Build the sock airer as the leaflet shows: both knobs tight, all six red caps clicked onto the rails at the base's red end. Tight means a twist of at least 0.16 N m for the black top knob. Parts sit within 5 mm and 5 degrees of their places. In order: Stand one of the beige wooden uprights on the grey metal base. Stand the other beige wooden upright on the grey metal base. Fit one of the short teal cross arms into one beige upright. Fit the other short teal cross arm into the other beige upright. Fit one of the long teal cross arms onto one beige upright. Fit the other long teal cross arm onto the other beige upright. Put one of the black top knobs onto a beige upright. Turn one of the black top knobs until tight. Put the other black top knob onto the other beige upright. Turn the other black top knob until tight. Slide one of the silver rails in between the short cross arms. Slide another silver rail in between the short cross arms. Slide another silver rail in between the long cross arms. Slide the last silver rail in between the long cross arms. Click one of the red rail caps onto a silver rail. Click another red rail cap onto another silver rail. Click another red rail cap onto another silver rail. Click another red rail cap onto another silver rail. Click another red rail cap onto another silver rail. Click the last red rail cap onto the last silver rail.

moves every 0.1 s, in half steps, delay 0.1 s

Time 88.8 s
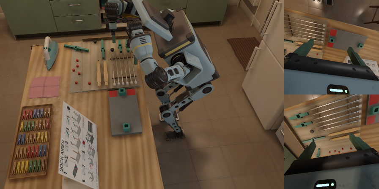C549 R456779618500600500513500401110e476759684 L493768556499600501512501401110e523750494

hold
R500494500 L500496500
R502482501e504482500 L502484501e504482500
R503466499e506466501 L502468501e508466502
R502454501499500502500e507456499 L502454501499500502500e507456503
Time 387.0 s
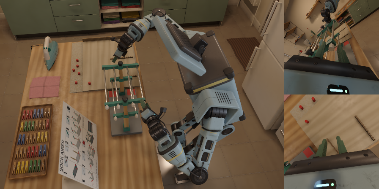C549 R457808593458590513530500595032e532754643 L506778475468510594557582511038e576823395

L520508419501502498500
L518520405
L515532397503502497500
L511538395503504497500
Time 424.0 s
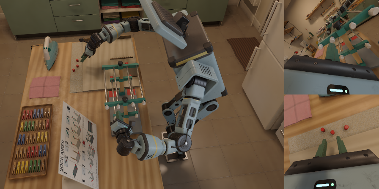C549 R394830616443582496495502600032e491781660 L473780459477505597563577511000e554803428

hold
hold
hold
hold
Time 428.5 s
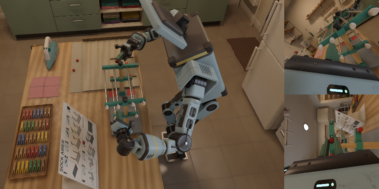C549 R465780560456490411483599498017e522814673 L473779459477505597563577511000e554803428

hold
hold
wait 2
R485498484498500499500 L499500513
R471494471 L495498524
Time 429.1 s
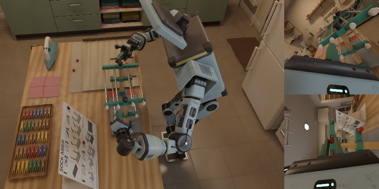C549 R465780560456490411483598498017e522814673 L473779459477505597563577511000e554803428

R473494468 L495500526
R484496473501502498500 L495500520
R494498484 L499500517
L499498517
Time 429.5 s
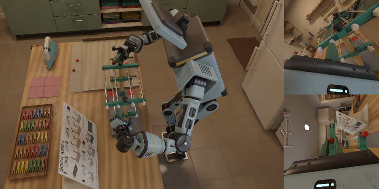C549 R460779554456490411483599497017e517817666 L472779464477505597563577511000e554804429

hold
hold
hold
R501500498
R502500496
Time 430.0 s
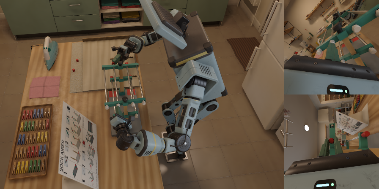C549 R460779553455490411484599497017e517817664 L472779466477505597563577511000e554805430

R502500492e495498496
R501500489e496500494
R501500489e498504490
R502502490e498508490
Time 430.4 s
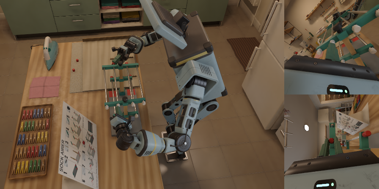C549 R460779552455490411484599497017e516817663 L472779466477505597563577511000e554804430

R502500490e498508490
R502500490e499506488
R501498489e499506488
R501500489e499506488
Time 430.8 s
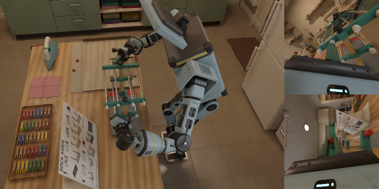C549 R460779550455490411484599497017e516819661 L472779466477505597563577511000e554804430

R501500489e498506490
Re497504492
R501500503 L499500502
R501500503
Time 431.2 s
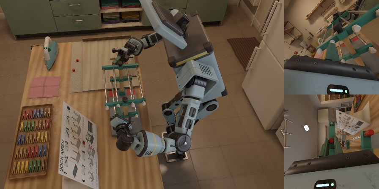C549 R460779549455490411484599497017e516820659 L472779466477505597563577511000e554804429

hold
hold
hold
hold
R500500500500500500515 L508500482
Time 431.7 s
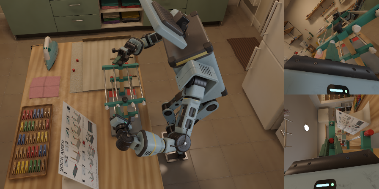C549 R460779549455490411484599497017e516819660 L472779466477505597563577511000e554804429

R503502503 L520500465
R511504523 L548500476
R516508547504500502500 L578502498
R491528566519502502500 L598500512
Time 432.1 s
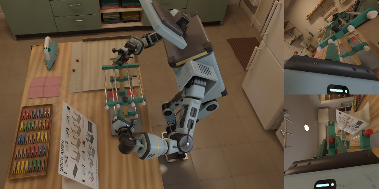C549 R461780551455490411484599497032e517819662 L476779461477505597563577511000e559804428

R458548573536506503500e493408587 L602500514
R423562570548510505500 L595502513
R405568562557510504500 L581502511
R398570559560510504500 L560500508502502501500
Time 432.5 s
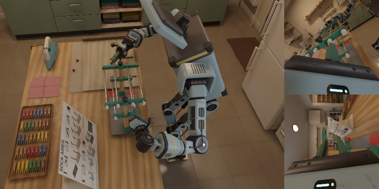C549 R454789565452509413481596521032e517803678 L498779464476506597563577511000e579807428

R397570560559510505500 L543500507
R398570563559510505500e460460486 L522500504
R400568564559510505500e456468475
R400566564559512505500e456476466
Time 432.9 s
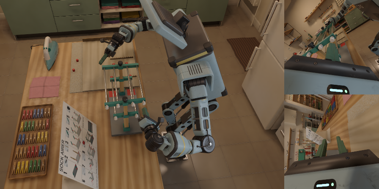C549 R432804578445543428481577561032e509791679 L507780465476505597563577511000e587810431

R400568564559512505500
R400562564561512506500
R402562565559512505500
R405558562557510504500
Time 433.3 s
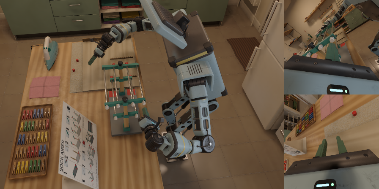C549 R410819592438566457484543589032e499787670 L507780465477505597563577511000e587810431

R414554557553510505500
R434540542540508505500
R456528528527506504500
R475514515514504502500
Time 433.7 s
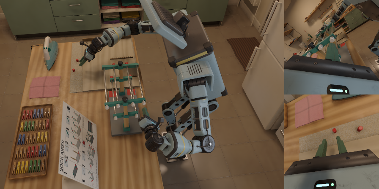C549 R392830604435575488489507599032e490786657 L507780465477505597563577511000e587810431

hold
R500502500502500501500
hold
hold
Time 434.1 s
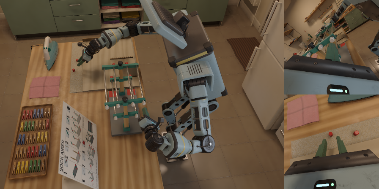C549 R389831606434575494491500600032e489786654 L507780465477505597563577511000e587810431

R501500498
hold
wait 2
R486518496
R474536490
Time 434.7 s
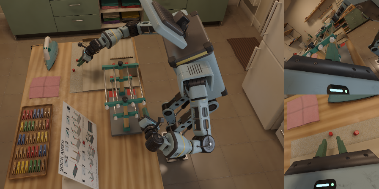C549 R389831606434575494491500600032e489786654 L507780465477505597563577511000e587810431

R464548488499500502500
R459546490
R463540494
R473528496
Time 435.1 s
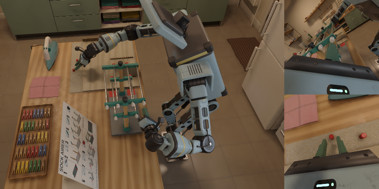C549 R382841604433574493491500600032e486788644 L507780465477505597563577511000e587810431

R485516500
hold
hold
hold
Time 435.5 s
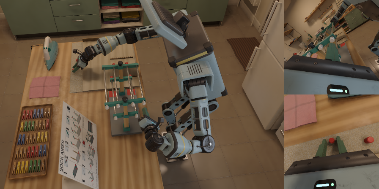C549 R379845603433574493491500600032e485789637 L507780465477505597563577511000e587810431

R500500500500500500468
hold
hold
hold
hold
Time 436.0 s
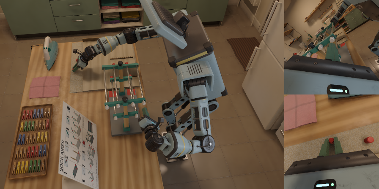C549 R379845603433574493491500600017e485789637 L507780465477505597563577511000e587810431

hold
R503476499
R508452497497498501500
R525438489489492506500
R547440480482488509500e524492586
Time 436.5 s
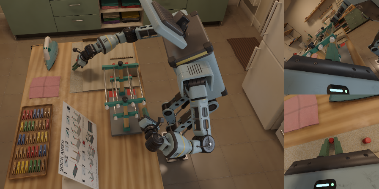C549 R379839603433574493490501600017e485788640 L507780465477505597563577511000e587810431

R567446474474484512500
R585452464468478516500
R599458458463474518500
R607456455459472521500
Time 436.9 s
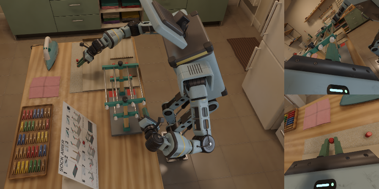C549 R393828598428564473478517596017e493788660 L507780465477505597563577511000e587810431

R608456457459472521500
R608456457459470521500
R611454456459470523500e566522553
R612454457459472523500e567532540
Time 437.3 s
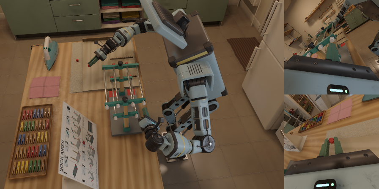C549 R415818589429541443456538582017e508794676 L507780465477505597563577511000e587810431

R612454457459472521500e570548526
R613452460459472521500e568552516
R612452462459472523500
R612452463459472523500
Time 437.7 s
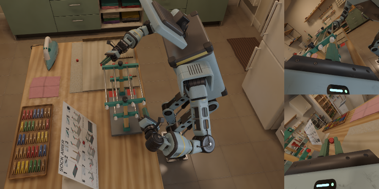C549 R439808580438510422435550558017e522803683 L507780465477505597563577511000e587810431

R613452464459472523500
R614454467459472523500
R614452467459472523500
R616452468459472521500
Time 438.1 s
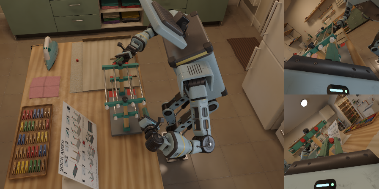C549 R463797573456476413418550528017e531807685 L507779465477505597563577511000e587810430

R613456471462474520500e500516485
R602460474464476521500e492518479
R584466479468478516500
R562476485477484511500
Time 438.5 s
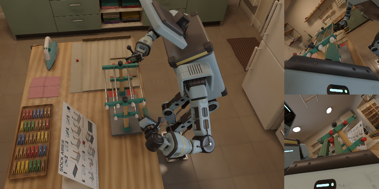C549 R487787567478447418409541498017e532811682 L507779465477505597563577511000e587810431

R540484490487490509500e490508489
Re491500496
R503498499
R500500500
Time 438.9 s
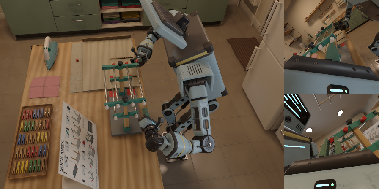C549 R496784564488437423407534487017e530813679 L507780465477505597563577511000e587810431

hold
hold
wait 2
R494486489498500499500 L499500511
R490474478 L497500521
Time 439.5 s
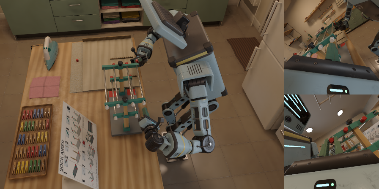C549 R496784564488437423407534487017e530813679 L507779465477505597563577511000e587810431

R492474474 L496500522499500497500
R496484476 L498500519
R499492484 L497500516
L497500516
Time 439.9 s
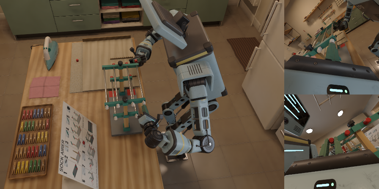C549 R495779559488436424407534486017e527816674 L507779470477506597564576511000e587810431

hold
hold
L500500500
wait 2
R502500496
